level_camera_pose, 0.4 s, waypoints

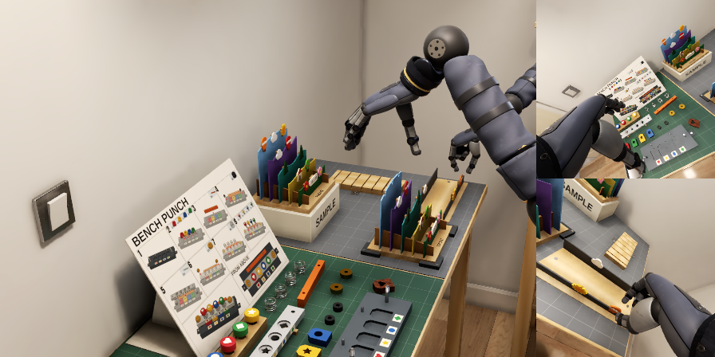R 528 851 1816, 0 100 0, -90 0 43, 9, tips 15 30 125, 16 64 125, 6 44 75, -10 40 66, -21 39 59. L 194 498 1178, 0 100 0, 89 0 -45, 96, tips 15 12 123, 21 -106 124, 4 -106 125, -13 -107 122, -28 -104 102. Base. Camera 929, -2 43 90, 100 4 0
R632713704500600500410500543009t500500500i500500500m500500500r500500500l500500500 L548624545500600500589500455096t500500500i500500500m500500500r500500500l500500500 B500500500

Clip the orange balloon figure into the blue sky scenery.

R630721704500600500410500543004t500506500i500496500l500500501
